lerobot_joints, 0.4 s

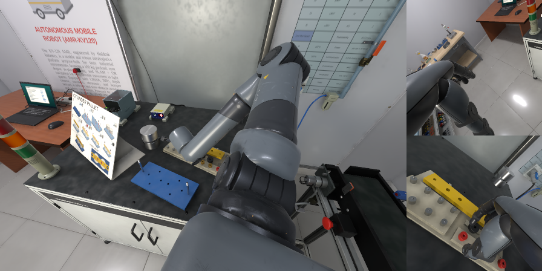R joints 20 114 -66 136 45 -72 149, 341 -505 71, 1 -1 -100, -3 -100 1, 24, tips 17 18 124, 26 74 125, 6 43 75, -13 40 67. L joints -1 93 49 120 98 -98 32, 429 391 488, 0 0 -100, -100 0 0, 96, tips 17 13 122, 29 -106 123, 6 -107 125, -18 -107 121. Torso joints 739. Base. Head -64 41. Camera 87 -76 622, 33 -68 -66, -90 -44 0
{"right_j1.pos": 20.1, "right_j2.pos": 114.0, "right_j3.pos": -65.8, "right_j4.pos": 136.4, "right_j5.pos": 45.2, "right_j6.pos": -72.4, "right_j7.pos": 148.8, "right_grip.pos": 25, "right_thumb_x.pos": 16.8, "right_thumb_y.pos": 18.3, "right_thumb_z.pos": 123.5, "right_index_x.pos": 26.0, "right_index_y.pos": 74.4, "right_index_z.pos": 124.9, "right_middle_x.pos": 5.6, "right_middle_y.pos": 43.4, "right_middle_z.pos": 74.9, "right_ring_x.pos": -13.1, "right_ring_y.pos": 40.2, "right_ring_z.pos": 67.0, "left_j1.pos": -0.7, "left_j2.pos": 93.2, "left_j3.pos": 48.6, "left_j4.pos": 119.5, "left_j5.pos": 97.7, "left_j6.pos": -98.1, "left_j7.pos": 32.1, "left_grip.pos": 100, "left_thumb_x.pos": 16.9, "left_thumb_y.pos": 12.7, "left_thumb_z.pos": 121.9, "left_index_x.pos": 29.1, "left_index_y.pos": -106.0, "left_index_z.pos": 123.5, "left_middle_x.pos": 5.6, "left_middle_y.pos": -106.9, "left_middle_z.pos": 124.6, "left_ring_x.pos": -18.0, "left_ring_y.pos": -107.0, "left_ring_z.pos": 121.0, "t1.pos": 738.9, "forward.pos": 0.0, "left.pos": 0.0, "turn_left.pos": 0.0, "pan.pos": -63.9, "tilt.pos": 41.0}

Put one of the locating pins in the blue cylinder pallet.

{"right_j1.pos": 20.7, "right_j2.pos": 115.7, "right_j3.pos": -65.2, "right_j4.pos": 137.3, "right_j5.pos": 46.8, "right_j6.pos": -72.3, "right_j7.pos": 148.1, "right_grip.pos": 25, "right_thumb_x.pos": 16.8, "right_thumb_y.pos": 19.1, "right_thumb_z.pos": 123.4, "right_index_x.pos": 26.1, "right_index_y.pos": 74.2, "right_index_z.pos": 124.9, "right_middle_x.pos": 5.6, "right_middle_y.pos": 43.8, "right_middle_z.pos": 74.6, "right_ring_x.pos": -13.3, "right_ring_y.pos": 40.5, "right_ring_z.pos": 66.2, "left_j1.pos": -0.7, "left_j2.pos": 93.1, "left_j3.pos": 48.6, "left_j4.pos": 119.5, "left_j5.pos": 97.7, "left_j6.pos": -98.1, "left_j7.pos": 32.1, "left_grip.pos": 100, "left_thumb_x.pos": 16.9, "left_thumb_y.pos": 12.7, "left_thumb_z.pos": 121.9, "left_index_x.pos": 29.1, "left_index_y.pos": -106.0, "left_index_z.pos": 123.5, "left_middle_x.pos": 5.6, "left_middle_y.pos": -106.9, "left_middle_z.pos": 124.6, "left_ring_x.pos": -18.0, "left_ring_y.pos": -107.0, "left_ring_z.pos": 121.0, "t1.pos": 738.8, "forward.pos": 0.0, "left.pos": 0.0, "turn_left.pos": 0.0, "pan.pos": -63.9, "tilt.pos": 41.0}
